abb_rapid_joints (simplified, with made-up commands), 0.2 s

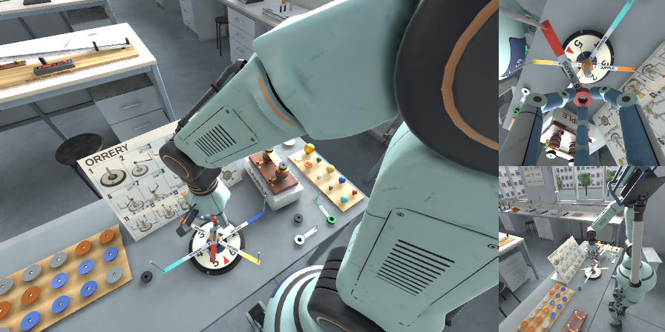R joints -22 -2 133 -7 44 24, 285 107 1033, -1 -5 -100, 100 5 -1, 24, tips 0 -19 146, 19 10 146, -16 10 146. Torso joints 294. Base. Camera 34 169 1540, 52 -35 -78, -55 -84 0
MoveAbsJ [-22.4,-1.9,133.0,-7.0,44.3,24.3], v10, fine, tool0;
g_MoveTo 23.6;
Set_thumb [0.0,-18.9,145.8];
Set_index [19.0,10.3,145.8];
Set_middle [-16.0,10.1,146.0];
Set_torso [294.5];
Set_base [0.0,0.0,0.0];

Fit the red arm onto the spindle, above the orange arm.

MoveAbsJ [-25.2,-0.8,133.0,-6.6,43.1,23.0], v150, fine, tool0;
g_MoveTo 8.8;
Set_thumb [0.0,-1.9,137.0];
Set_index [-4.6,-3.0,131.8];
Set_middle [6.8,-2.4,132.0];
Set_base [-0.1,0.0,0.0];
